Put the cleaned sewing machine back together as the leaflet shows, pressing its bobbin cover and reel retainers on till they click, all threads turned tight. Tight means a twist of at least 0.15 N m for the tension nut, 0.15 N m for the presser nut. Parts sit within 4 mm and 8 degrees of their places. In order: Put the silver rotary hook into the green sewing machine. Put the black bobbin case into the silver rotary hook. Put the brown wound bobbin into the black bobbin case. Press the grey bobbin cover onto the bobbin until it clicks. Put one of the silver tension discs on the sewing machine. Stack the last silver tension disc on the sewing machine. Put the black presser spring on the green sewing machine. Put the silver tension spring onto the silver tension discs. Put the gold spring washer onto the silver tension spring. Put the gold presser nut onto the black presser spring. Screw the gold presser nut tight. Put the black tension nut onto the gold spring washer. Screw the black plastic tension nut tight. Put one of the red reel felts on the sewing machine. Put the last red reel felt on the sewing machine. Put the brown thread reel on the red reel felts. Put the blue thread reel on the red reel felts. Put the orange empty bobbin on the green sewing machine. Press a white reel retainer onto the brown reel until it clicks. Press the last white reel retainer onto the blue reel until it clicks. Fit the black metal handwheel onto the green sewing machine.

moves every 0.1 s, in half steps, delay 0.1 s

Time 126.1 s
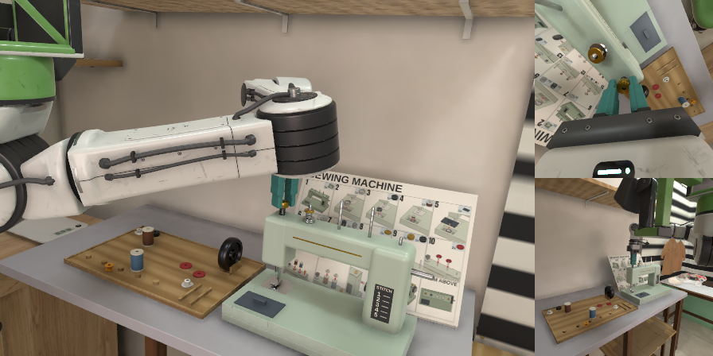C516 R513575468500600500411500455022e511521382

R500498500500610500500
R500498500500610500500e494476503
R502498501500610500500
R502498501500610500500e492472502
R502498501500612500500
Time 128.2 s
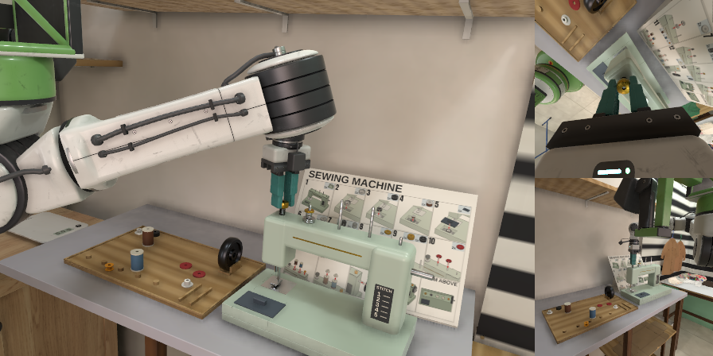C516 R513575469500600500583500556022e508509383

hold
hold
R499500502500476500500
R499500502500434500500e505514503
R500500500500402500500
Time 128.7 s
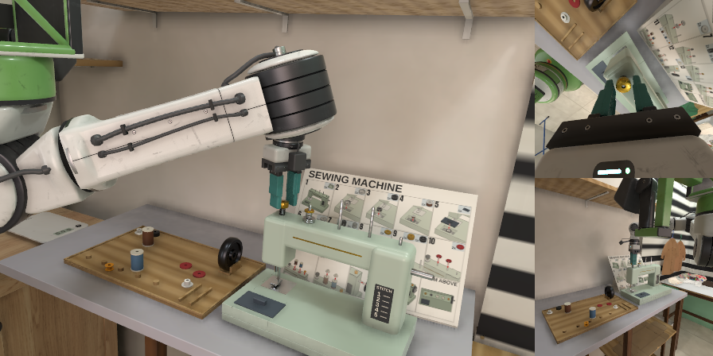C516 R513575469500600500579500561032e508509383

R500498500500390500500e507524499
R500500500498390499500
R500498500498390499500
R500498500500390500500e506522497
R500500500500390500500
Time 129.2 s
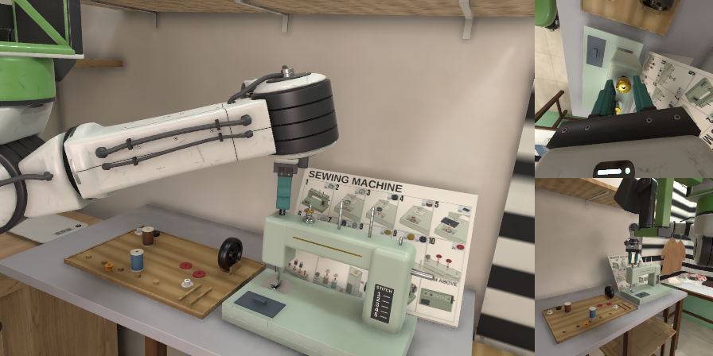C516 R513575469500600500496500600032e510516383

R498500499500390500500e504518500
R498500499498390499500
R500498500500390500500
R500500500500390500500e504518502
R500500500500390500500
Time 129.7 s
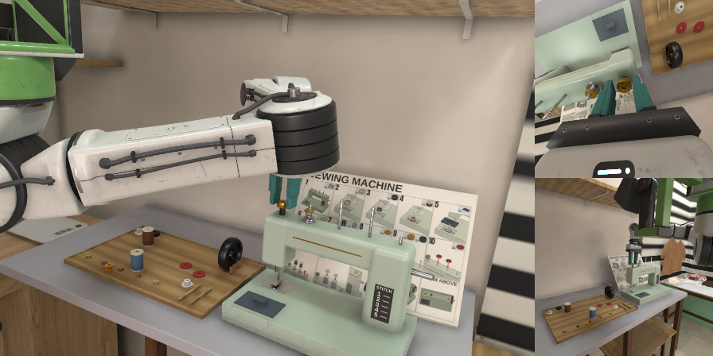C516 R513575469500600500413500550032e512522383

R498498499498390499500
R500500500498390499500e503518504
R500500500500390500500
R500498500500390500500e502512501
R500500500500390500500
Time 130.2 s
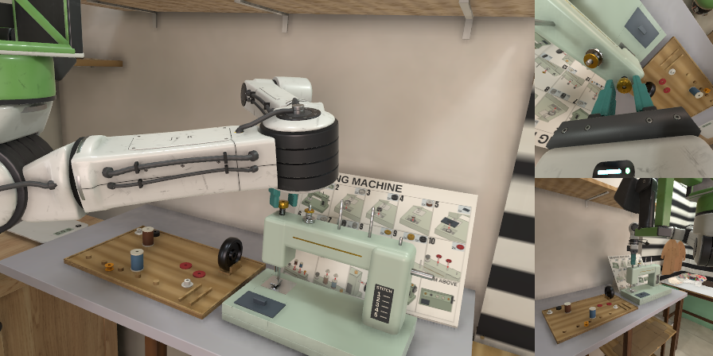C516 R513575469500600500411500454032e512526383

R500500500500390500500e501510503
R500500500500390500500
R500498500500390500500e501510503
R501500498500390500500
R501500498500390500500e501508503
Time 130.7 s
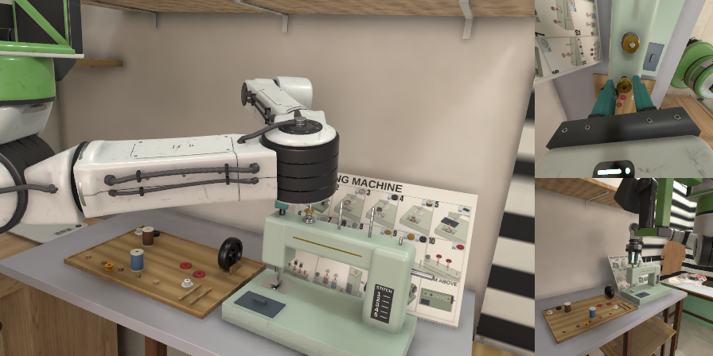C516 R513575469500600500492500400032e513530384

R498500499500390500500e499488497
R498498499500390500500e498480495
R500498500500390500500
R500500500500390500500e500506500
R500500500500390500500
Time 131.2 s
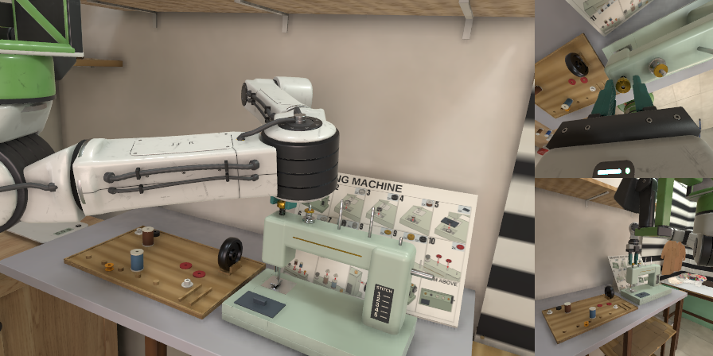C516 R513575469500600500580500440032e513529384

R500498500500414500500
R500500500500456500500
hold
hold
R500500500500500500482
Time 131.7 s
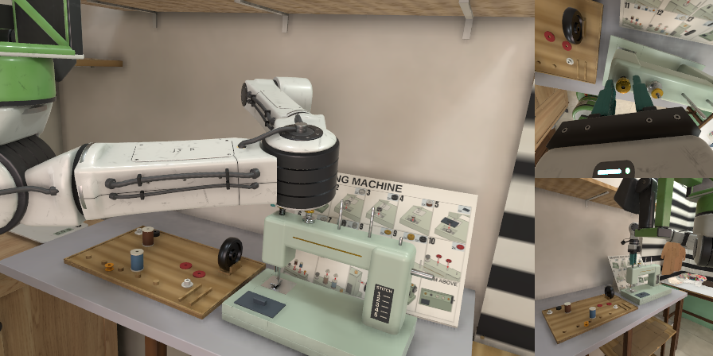C516 R513575469500600500600500495032e513531384

hold
hold
hold
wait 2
R500498500
hold
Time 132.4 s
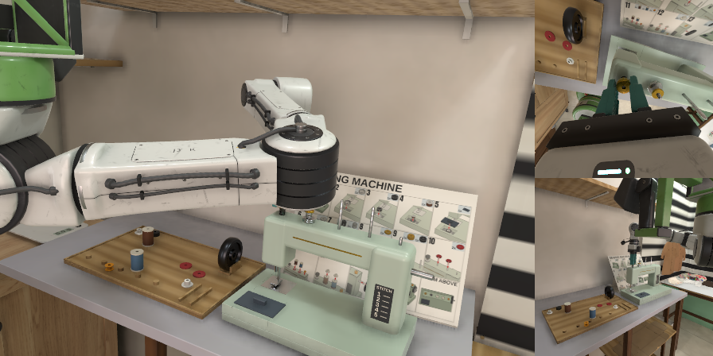C516 R513575469500600500600500495023e513531384

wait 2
R500498500500546500500e499488497
R500498500501590498500
R500498500501610498500e499486497
R501498498500610500500e499486497
R501498498500610500500e498482499
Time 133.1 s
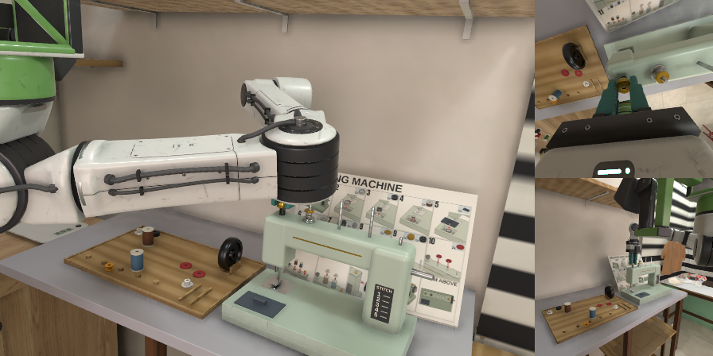C516 R513575469500600500578500438023e513529384

R501498498500610500500
R500498500500610500500e497480501
R500498500500610500500
R500498500500610500500
R501498498500610500500e496478498
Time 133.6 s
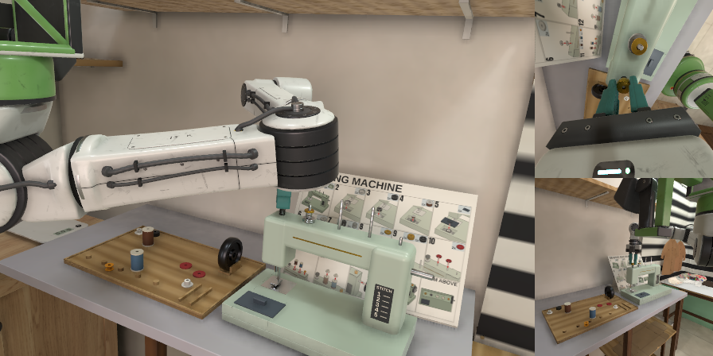C516 R513575469500600500490500401022e512525383

R501498498500610500500
R501498498500612500500
R500498500500612500500e496480503
R500498500500610500500
R501498498500610500500e495474502
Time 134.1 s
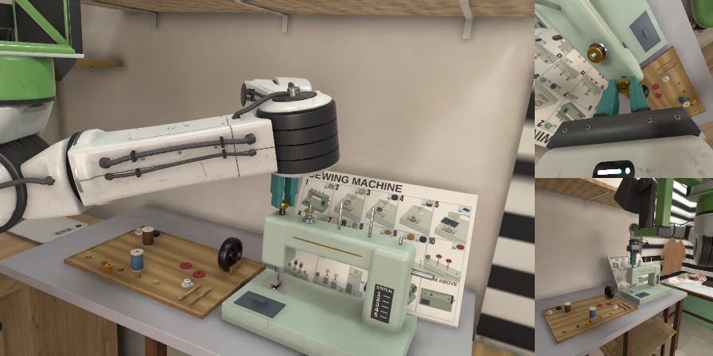C516 R513575469500600500410500456022e511521383

R501498498500610500500
R501498498500610500500e493472501
R501498498500610500500
R501498498500610500500
R501498498500610500500e492472502
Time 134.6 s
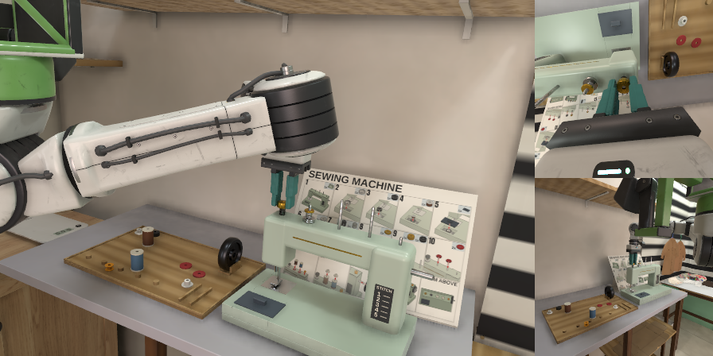C516 R513575469500600500414500552022e510514383

R500498500500610500500
R500498500500610500500e496488503
R501498498500610500500e500502500
R501496498500612500500
R501496498500612500500e500498500
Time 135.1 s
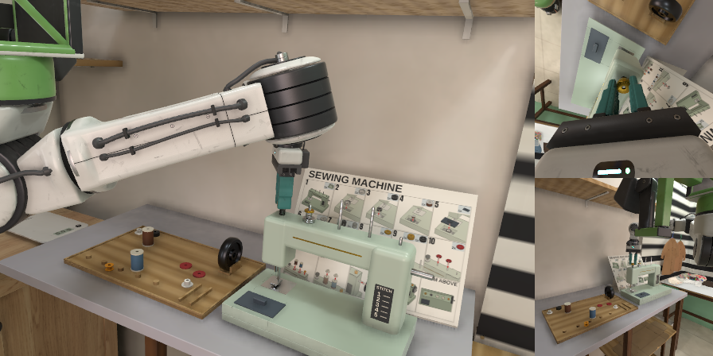C516 R513575469500600500498500600022e509510383

R501496498500610500500e503504499
R501496498500610500500
R501496498500604500500
R500496500500566500500
hold
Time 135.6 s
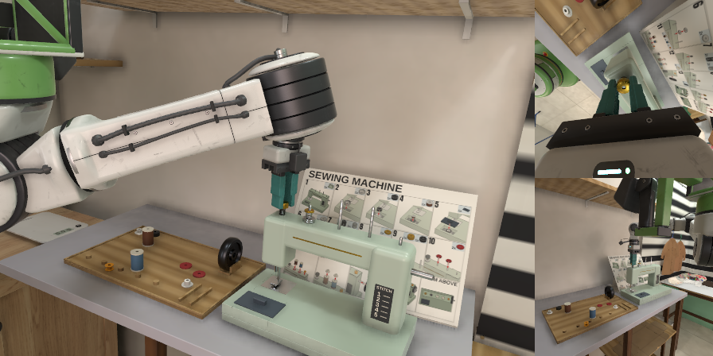C516 R513575469500600500580500559022e508509383

R501496498500504500500
hold
R501496498500500500510
hold
hold
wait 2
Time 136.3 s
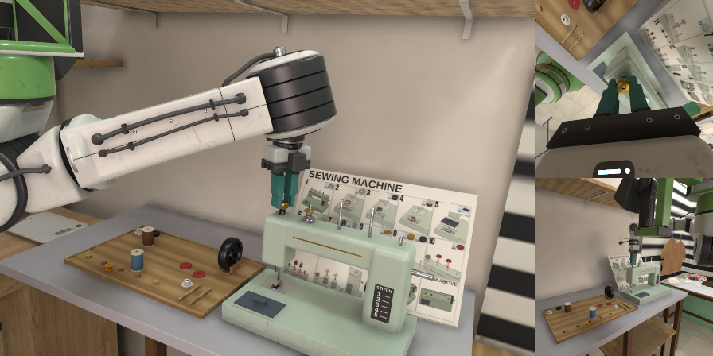C516 R513575469500600500583500556022e508509383

hold
R500500500500492500500
R500500500500456500500e502506501
R500500500500414500500
R499500502500394500500e507524499
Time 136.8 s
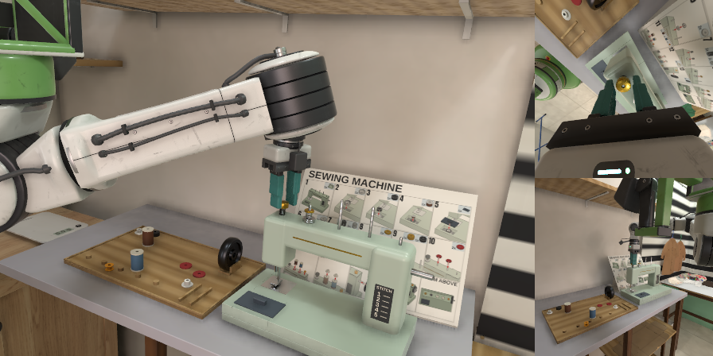C516 R513575469500600500575500566032e508509383

R500500500500390500500
R498500499500390500500e507524499
R498500499500390500500
R500498500500390500500e504518500
R500500500500390500500
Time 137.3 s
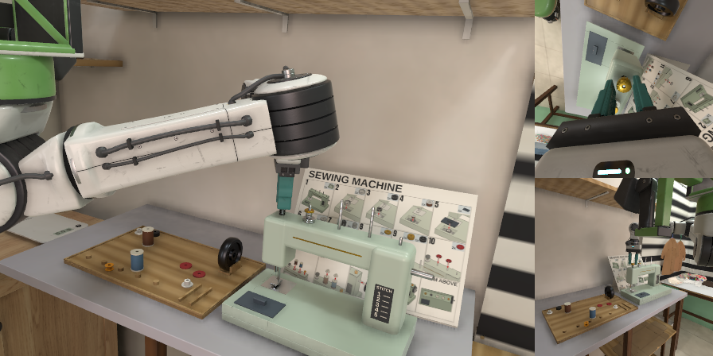C516 R513575469500600500486500599032e510516382

R500498500500390500500
R498500499498390499500e504522500
R500500500500390500500
R500500500500390500500e503514504
R500500500500390500500
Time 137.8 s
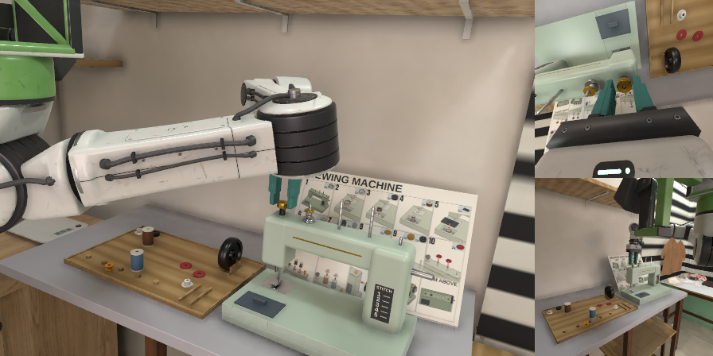C516 R513575469500600500409500542032e512522383

R498498499500388500500
R500500500500388500500e503516504
R500500500500390500500
R500498500500390500500e502514501
R500500500500390500500
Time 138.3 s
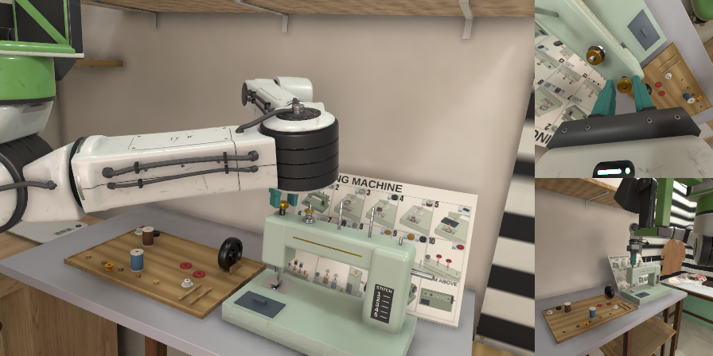C516 R513575469500600500417500445032e512526383

R500500500501390498500e501508503
R500500500501390498500
R501498498500390500500
R498498499500390500500e501510503
R498500499500390500500e500500500
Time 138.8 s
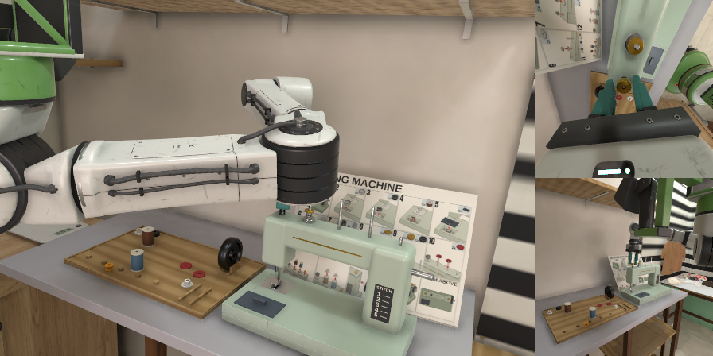C516 R513575469500600500502500400032e513530384

R498500499500390500500e498480495
R500500500500390500500
R500498500500390500500e500500500
R500500500500390500500
R500498500500396500500e501510503
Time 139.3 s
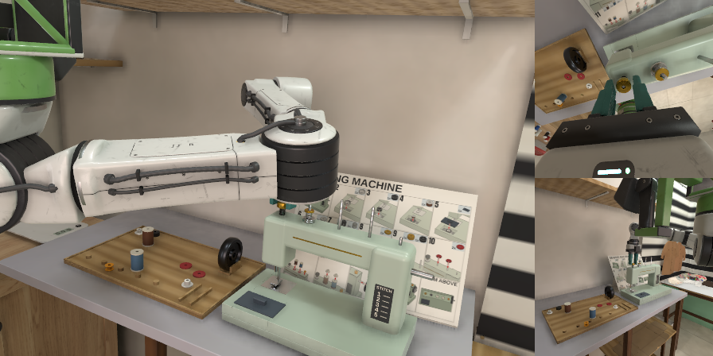C516 R513575469500600500585500448032e513529384

R500500500500434500500
hold
R500500500500496500500
R500500500500500500482
hold
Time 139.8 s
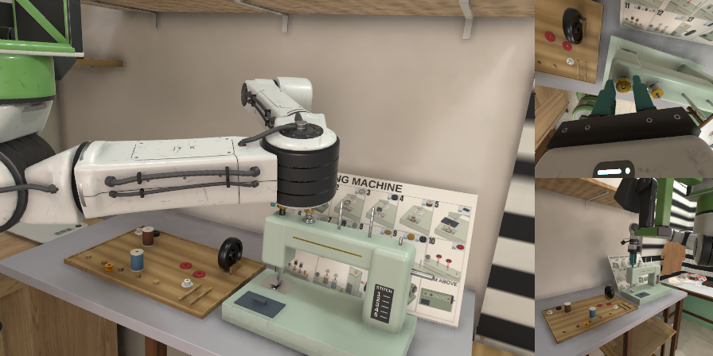C516 R513575469500600500600500495032e513531384

hold
hold
hold
hold
hold
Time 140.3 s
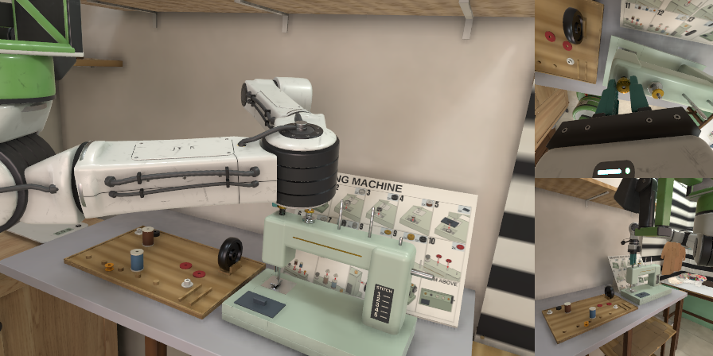C516 R513575469500600500600500495023e513531384

hold
R501498498500546500500
R501498498500592500500e499488497
R501498498500612500500
R501498498500614500500e498482495
R501498498500614500500
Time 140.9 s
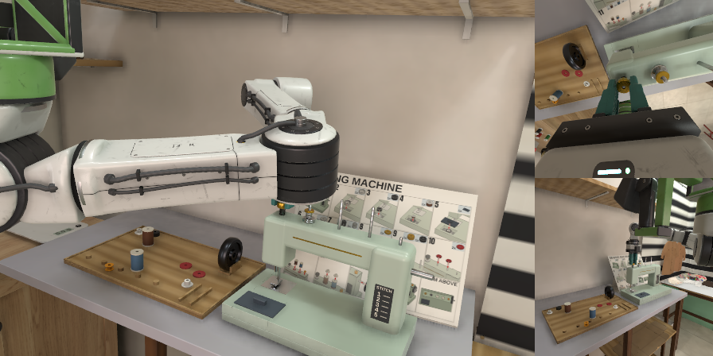C516 R513575469500600500578500437023e513530384

R501498498500614500500e497478496
R500498500500614500500
R501498498498614499500
R501498498498614499500e496478503
R501498498500614500500
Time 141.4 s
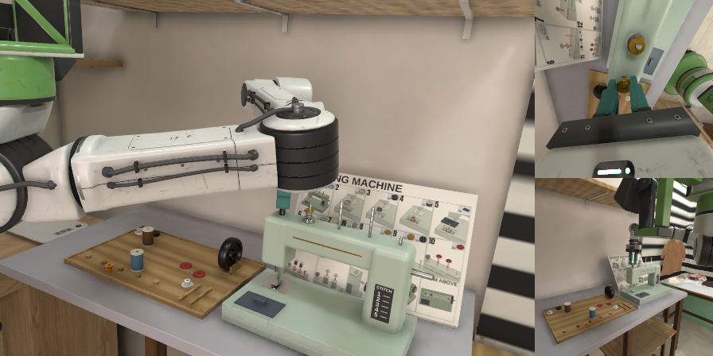C516 R513575469500600500485500401023e512525383

R501498498500614500500e496478498
R500498500500614500500
R500498500500614500500e496478500
R500498500500614500500
R500498500500614500500e495476502
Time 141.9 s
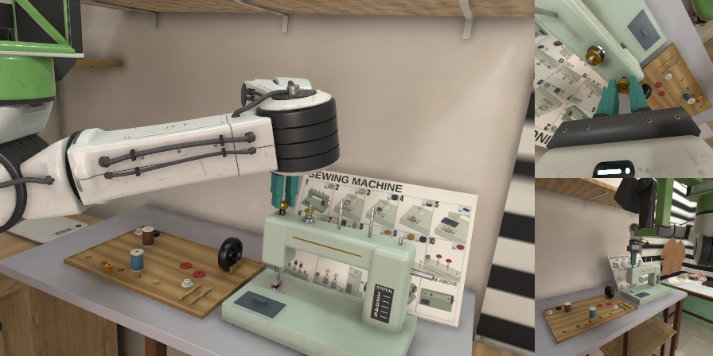C516 R513575468500600500407500463022e511520382

R500498500500614500500
R502498501500614500500e492470502
R502498501500614500500
R502498501500614500500e491470504
R502498501500608500500
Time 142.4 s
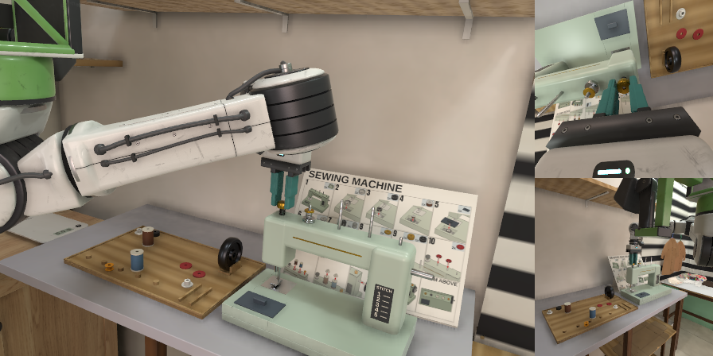C516 R513575469500600500421500561022e510514382

R502498501500578500500
R502498501500546500500
R503498499500530500500
R503498499500528500500
R503498499500526500500
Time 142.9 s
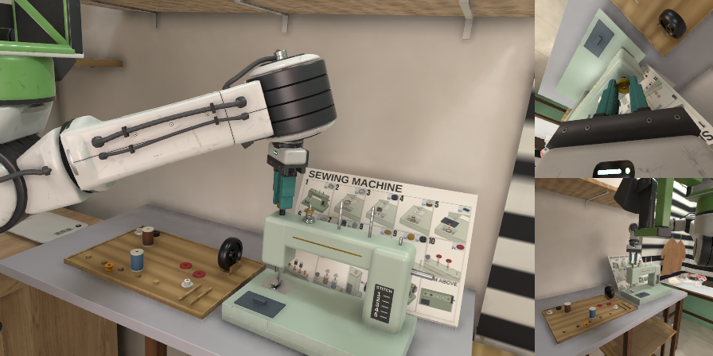C516 R513575469500600500465500594022e508510383

R503498499500526500500e505514498
R503498499500526500500
R503496499501528498500
R503496499501528498500
R503496499500526500500
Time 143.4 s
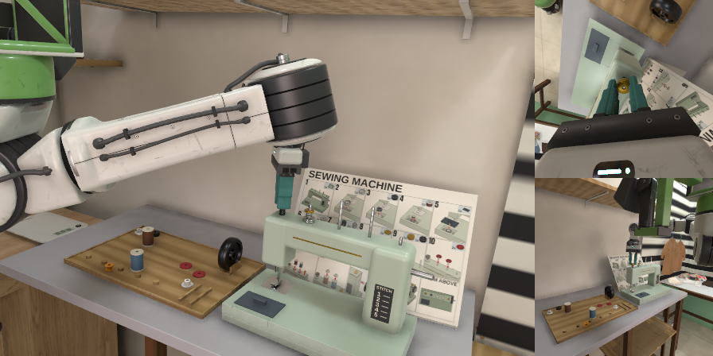C516 R513575469500600500489500599022e509511383

R503496499500526500500
R503496499501526498500
R503496499501526498500
R503496499500528500500
R503496499498528499500
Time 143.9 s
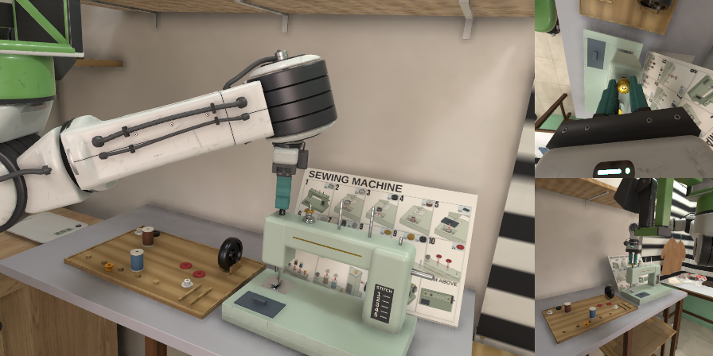C516 R513575469500600500513500599022e509510383

R503496499498528499500
R503496499501526498500
R503496499501526498500e501502498
R503496499500520500500
R503496499498514499500e503512499
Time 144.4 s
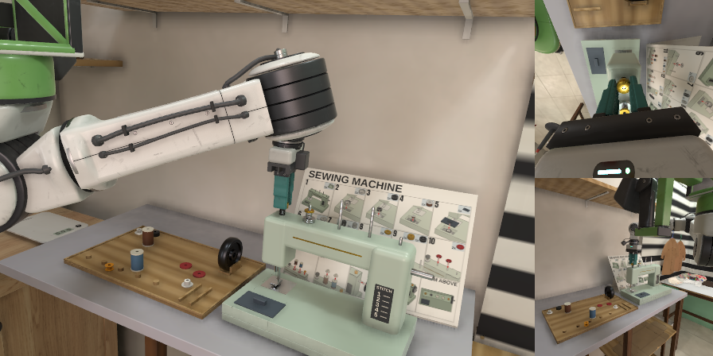C516 R513575469500600500536500593022e508509383

R503496499498512499500
R503496499500510500500
R500500500500496500500
hold
hold
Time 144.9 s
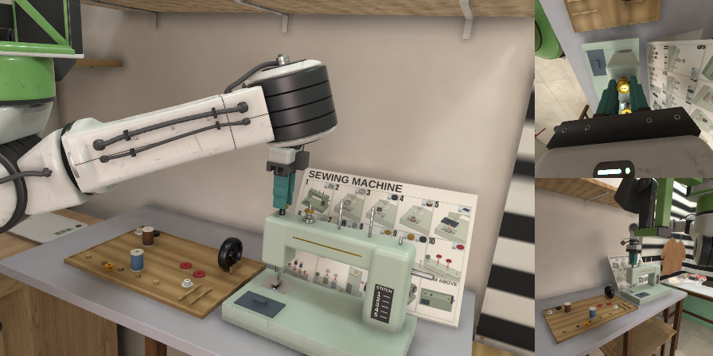C516 R513575469500600500540500591022e509511383

hold
hold
R500500500500504500500
R500500500500508500500
R500500500500508500500
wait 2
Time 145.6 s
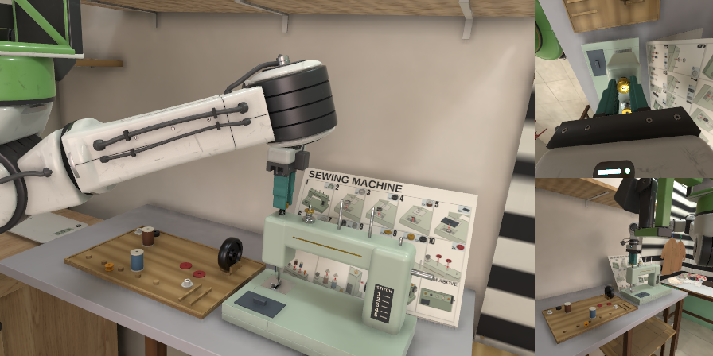C516 R513575469500600500543500590022e509511383

hold
hold
R500500500500502500512
hold
hold
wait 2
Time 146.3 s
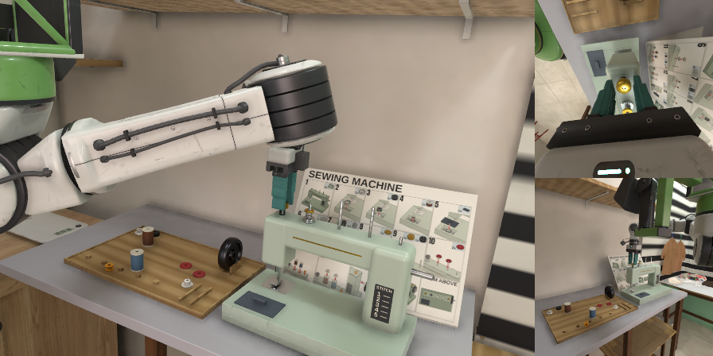C516 R513575469500600500544500590034e509511383

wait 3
R497470501500500500503
R490446506e495486504
R465464527500492500500e499506527
R439504549500484500500
R427530560500474500500
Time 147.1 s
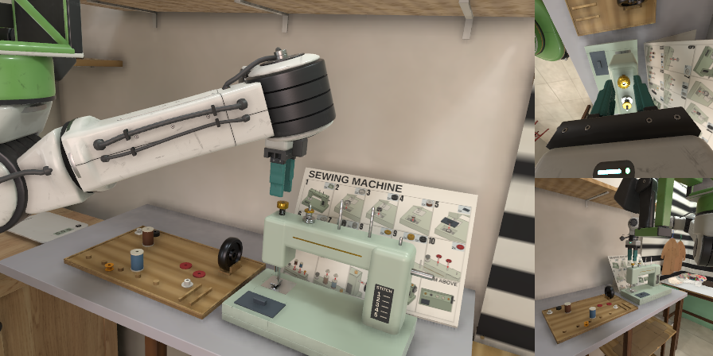C516 R510568471500600500542500591035e508510385

R430536558500468500500
R434540555500464500500
R435540554500462500500e489524562
R435540554500462500500e485522562
R435540554500464500500e482524563
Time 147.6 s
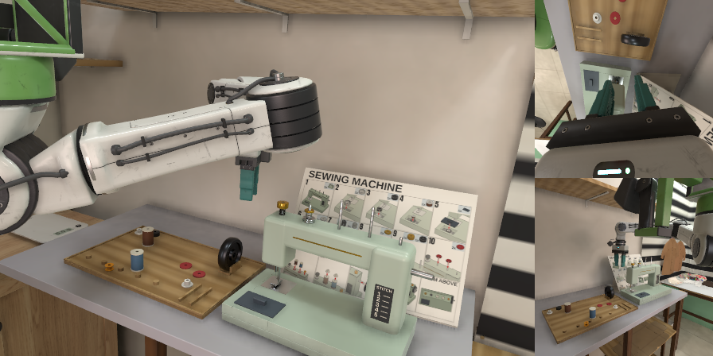C516 R492578486500600500514501599037e507517402

R435540554502464501500e480526562
R435540554502462501500
R435540554501462498500
R435540554501464498500
R435538554500464500500
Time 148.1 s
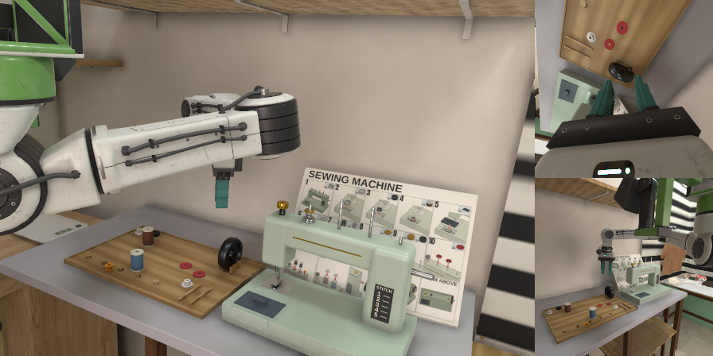C516 R475589501500600500480500598037e501525419

R436540552502462501500e462526562
R435540554502462501500
R435538554500464500500
R435540554500464500500
R435540554503462499500e445528559
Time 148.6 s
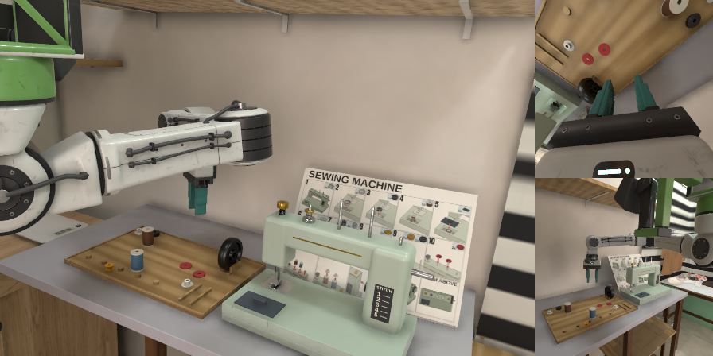C516 R457599515500600499448500586037e490533436

R436540552503462499500e443526556
R435538554500464500500e437526555
R435540554500464500500
R434540555502464501500
R431542556502468501500e417528549
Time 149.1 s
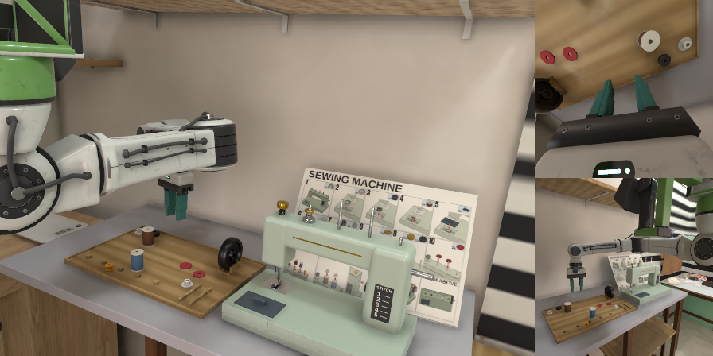C516 R440610529500600499423500563037e474541451

R430542558501476498500e405526546
R439536549501488498500e412524537
R456526535
R479512518502500501500
R492502507
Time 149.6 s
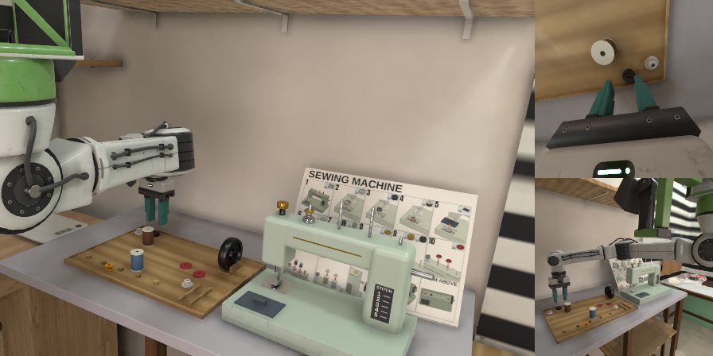C516 R425620542500600499413500549037e451548462

hold
hold
hold
hold
R500524500500494500500
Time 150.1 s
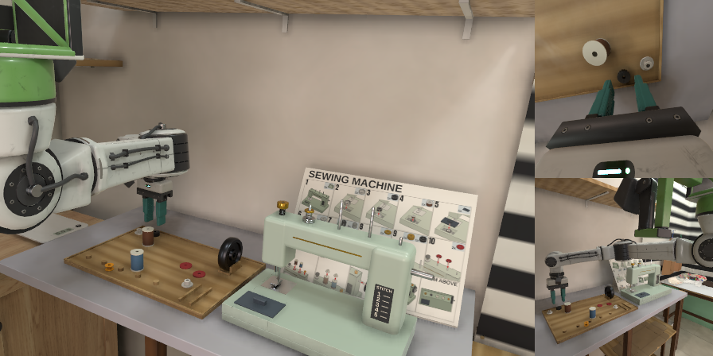C516 R423621543500600500412500548037e450548462

R499546502501490498500
R497550501500492500500
R500536500
R501520498
hold
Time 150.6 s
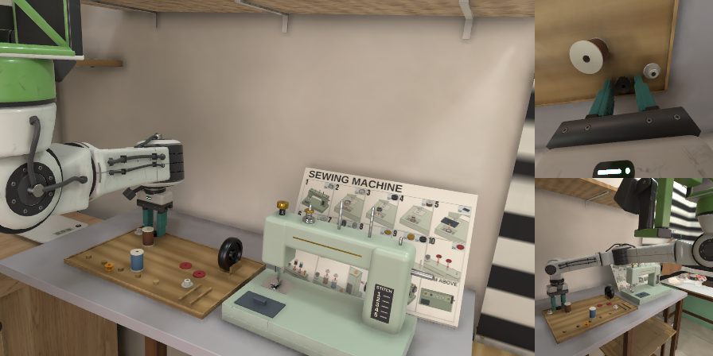C516 R423630543500600500410500544037e447554463

hold
R500498500501500498479
hold
R500498500500500500500
hold
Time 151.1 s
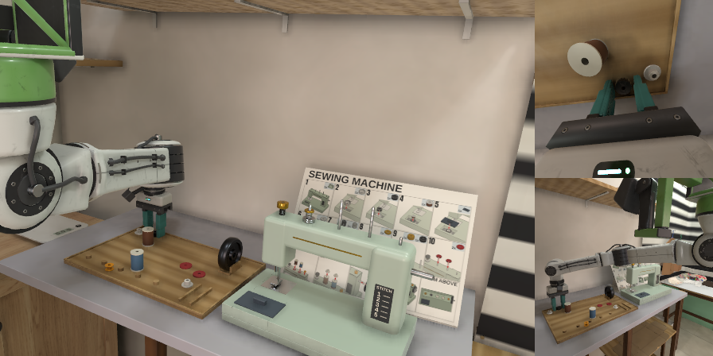C516 R423631543501600500410500544030e448554462

R500500500
hold
hold
hold
R501468498e508476502
R506436494
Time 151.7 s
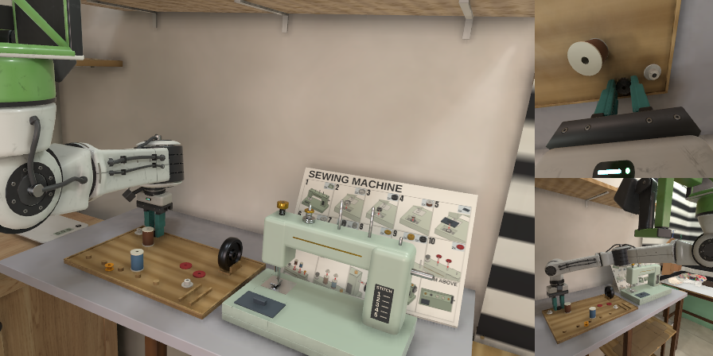C516 R423630543500600500410500544026e447554463

R531420476500494500500
R556430455500486500500
R571436445499476502500e602458455
R572446441497466501500
R572454441498462499500
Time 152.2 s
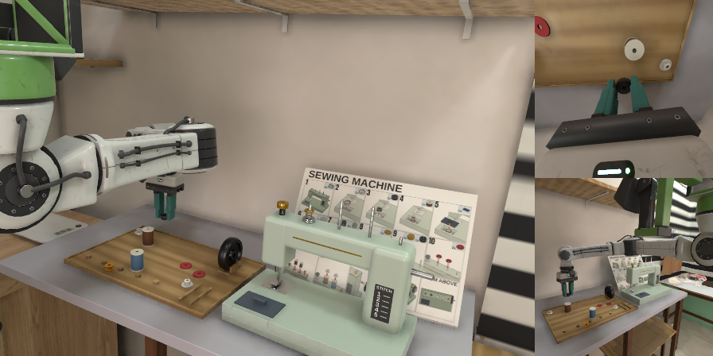C516 R435612534500600501405500532026e465543456

R572458441498460499500
R571458443499460502500e569468444
R571458443499460502500e565464442
R571458443498460499500e558472443
R571456445498460499500e553470440
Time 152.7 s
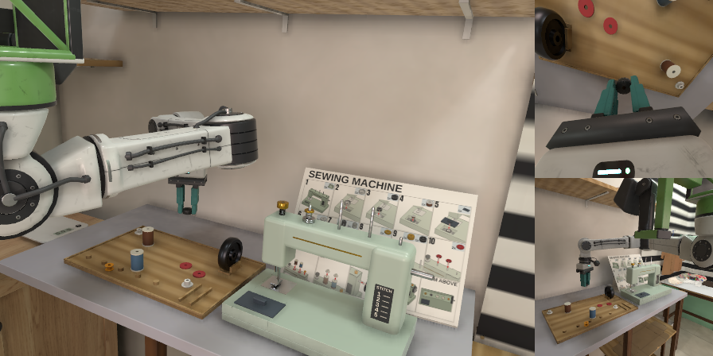C516 R454601519500600501400500496026e485535441

R570462442497462501500e551476434
R571456445500462500500e548474433
R571456445500462500500
R571460445498460499500
R571458445498460499500
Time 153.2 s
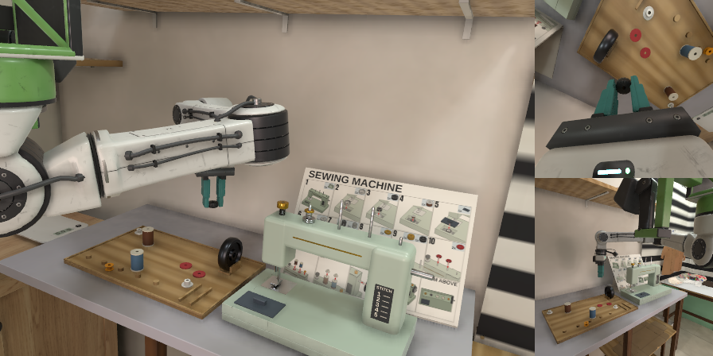C516 R472590504500600501408500461026e498529424

R569458444500462500500e532476433
R570458442499462502500
R571458445500460500500
R571460445498460499500
R569458444498462499500e516484441
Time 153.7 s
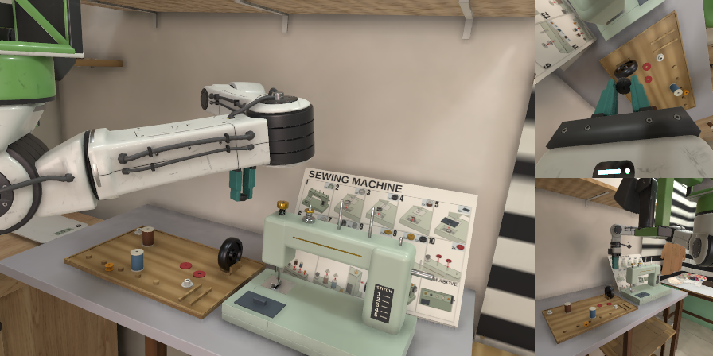C516 R491579490500600501428500431026e507524406

R569458444498462499500e513482437
R571460443500460500500e512486440
R571460443500460500500e510488444
R574462442500462500500
R576462439500468500500
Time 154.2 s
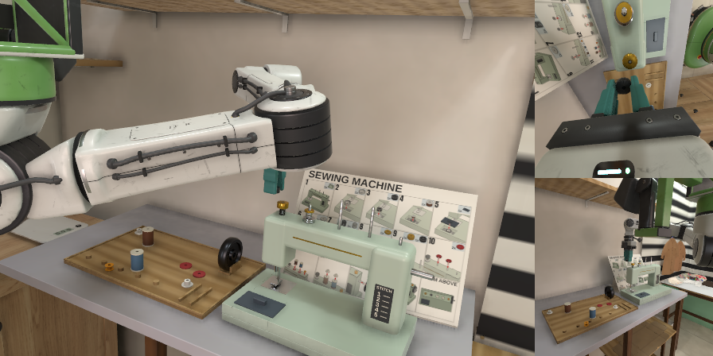C516 R510568475500600500456500410026e510521390

R577462437498476499500
R568468446498486499500e501488460
R550476461e499486472
R527488478
hold
